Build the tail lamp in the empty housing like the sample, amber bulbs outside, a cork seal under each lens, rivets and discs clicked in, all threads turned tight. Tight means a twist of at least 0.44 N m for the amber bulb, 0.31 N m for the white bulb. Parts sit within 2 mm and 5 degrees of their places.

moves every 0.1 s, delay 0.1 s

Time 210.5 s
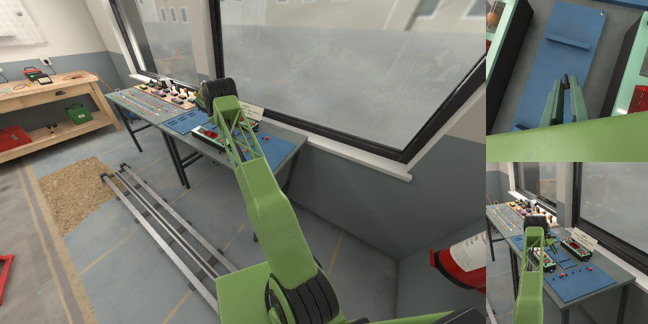C542 R469653505552585489488495401012e478558413 E484542

R453489496496497538500
R453490496498497538500
R453488496500498538500
R453486496501500537500
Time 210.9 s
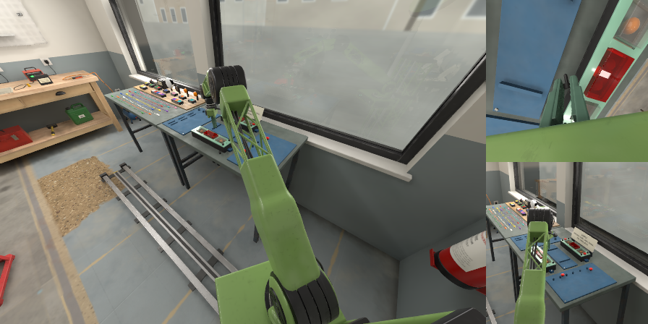C542 R450647503502599486498486401012e486547410 E484542

R454486497502502534500
R456485499504503532500
R456484499505505530500
R458486499505507527500
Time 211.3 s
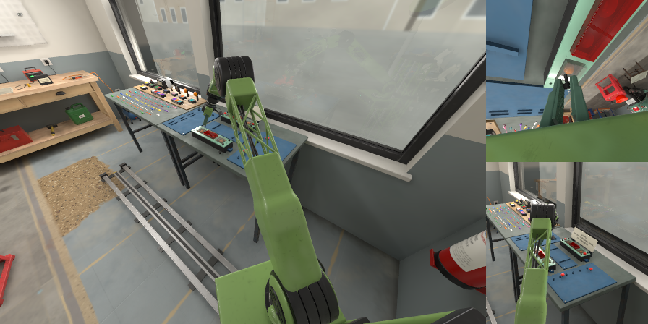C542 R428640502451587492501492400012e493538407 E484542

R460488500506509524500
R463490500507510522500
R471504501505509517500
R481520501504507511500
